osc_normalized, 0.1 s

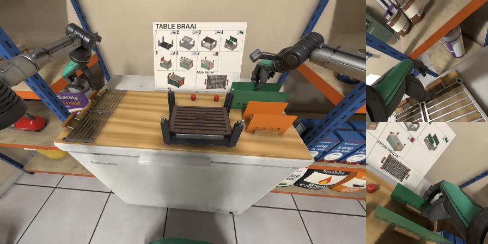R 695 -241 95, 16 -1 -99, 99 1 16, 22, tips 15 27 124, 24 65 125, 6 63 125, -10 41 66, -21 39 60. L 656 483 76, -1 -4 -100, 0 -100 4, 48, tips 15 -15 124, 24 -78 125, 7 -78 125, -10 -40 66, -21 -39 59. Base. Head 5 36. Camera 163 8 401, 69 8 -72, 9 -100 -2

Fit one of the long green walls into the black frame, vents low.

[-0.001, 0.001, -0.015, 0.000, 0.000, 0.000, 0.69, 0.000, 0.010, 0.000, 0.000, -0.008, 0.000, 0.000, -0.010, 0.000, 0.000, 0.000, 0.000, 0.000, 0.000, 0.000, 0.000, 0.000, 0.000, 0.000, 0.000, 0.000, 0.01, 0.000, 0.000, 0.000, 0.000, 0.000, 0.000, 0.000, 0.000, 0.000, 0.000, 0.000, 0.000, 0.000, 0.000, 0.000, 0.000, 0.000, 0.000, 0.000, 0.000]
